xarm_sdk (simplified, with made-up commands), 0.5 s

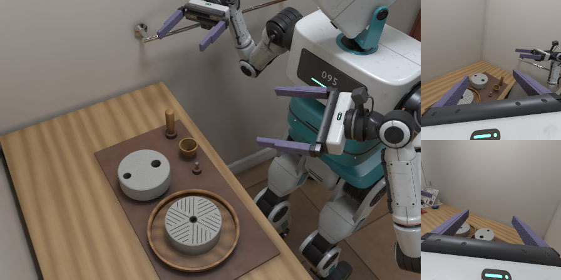R 329 -375 1196, 93 35 -7, 35 -94 -7, 128. L 362 10 1214, 40 -87 -29, -84 -47 27, 128. Base. Camera 904 432 1869, -44 -51 -74, -77 64 2
right.set_servo_cartesian([329.0, -374.8, 1196.3, -134.1, -84.2, -25.4])
right.set_gripper_position(850)
left.set_servo_cartesian([362.5, 10.0, 1214.1, 136.7, -66.4, -19.7])
left.set_gripper_position(850)
base.move(0.0, 0.0, 0.0)

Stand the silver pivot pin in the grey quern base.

right.set_servo_cartesian([327.3, -375.5, 1196.8, -134.0, -84.2, -25.6])
left.set_servo_cartesian([361.2, 9.1, 1214.4, 136.8, -66.5, -19.7])
base.move(-66.4, 7.9, -13.2)
